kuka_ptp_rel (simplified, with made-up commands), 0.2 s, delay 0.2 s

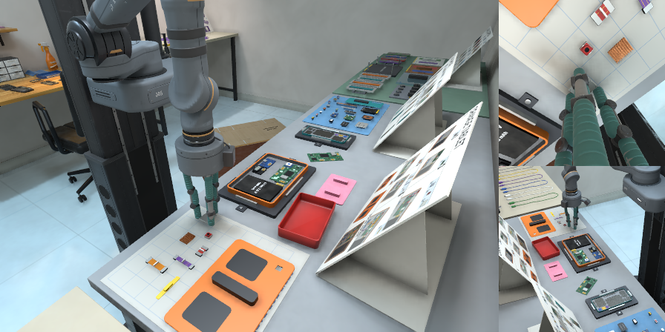R joints 62 -60 49 131 -5 0 6, 408 -145 23, -1 0 -100, -4 -100 0, 33. Torso joints 862. Base. Camera 800 -539 488, -48 71 -52, 83 55 -2

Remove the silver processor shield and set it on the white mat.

PTP_REL {A1 0.23, A2 -0.27, A3 0.11, A4 -0.12, A5 -0.08, A6 -0.02, A7 0.14}
GRIP(0.0)
